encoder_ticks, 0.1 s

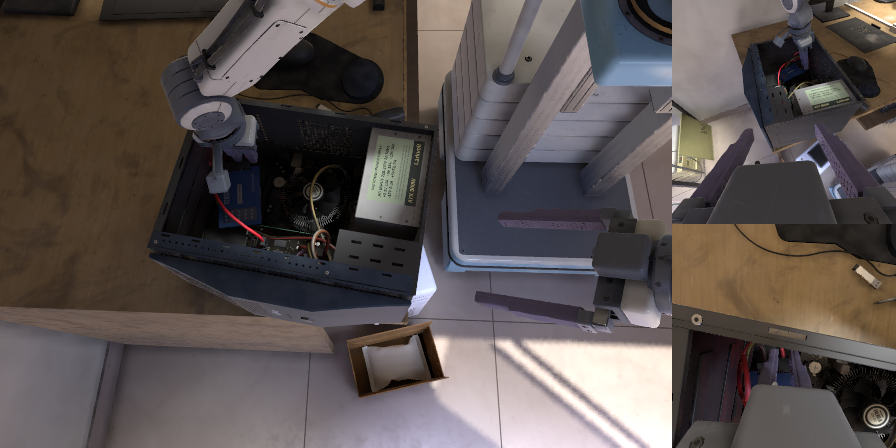R joints 76 71 61 -16 50 117, 367 -741 67, -21 -4 -98, 4 100 -5, 14. L joints -48 55 69 65 48 -103, 588 -400 266, -25 -73 -64, -95 32 0, 80. Torso joints 816. Camera 720 -540 728, -34 -6 -94, -5 100 -5
2911,2851,2743,1868,2618,3379,14,1502,2671,2838,2782,2594,872,80,816

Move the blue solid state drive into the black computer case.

2920,2823,2771,1875,2604,3237,0,1503,2671,2839,2782,2595,870,80,816
